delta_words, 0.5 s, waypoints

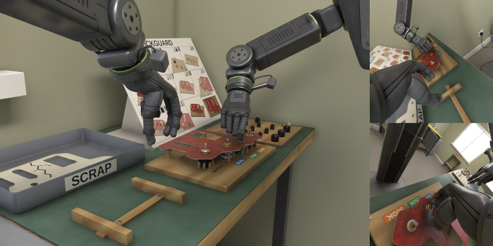R 130 242 731, -2 100 -6, -22 -6 -97, 5, tips 14 26 90, 15 50 91, 6 36 61, -8 34 54, -18 33 49. L -39 165 532, 0 100 0, -52 0 -85, 40, tips 13 -13 104, 20 -66 105, 6 -65 105, -8 -34 56, -18 -33 50. Base. Camera 273, 0 26 96, 100 -1 0

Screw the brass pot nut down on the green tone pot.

R right 1 up 1 away 2 cw 47 close 1t500499500i500500499m500500499r500500500l500500499 L right 0 close 1t500500500i500501500m500499500r499500500l500500500
